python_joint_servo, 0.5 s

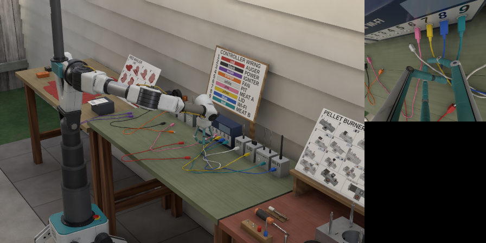R joints 87 66 -110 72 -59 53 -64, 612 -379 37, 23 36 -90, -49 -76 -43, 40, tips 0 53 154, 11 6 199, -12 7 199. Torso joints 413. Base. Camera -837 -2693 1330, 45 80 -40, 87 -50 0
arm.servo_j([1.512, 1.144, -1.928, 1.260, -1.037, 0.921, -1.121])
arm.gripper.move(0.040)
arm.move_thumb(0.000, 0.053, 0.154)
arm.move_index(0.011, 0.006, 0.199)
arm.move_middle(-0.012, 0.007, 0.199)
torso.move(0.413)
base.move(0.000, 0.000, 0.000)

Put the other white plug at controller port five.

arm.servo_j([1.518, 1.148, -1.929, 1.268, -1.041, 0.924, -1.114])
arm.gripper.move(0.018)
arm.move_index(0.003, 0.001, 0.198)
arm.move_middle(-0.003, 0.002, 0.198)
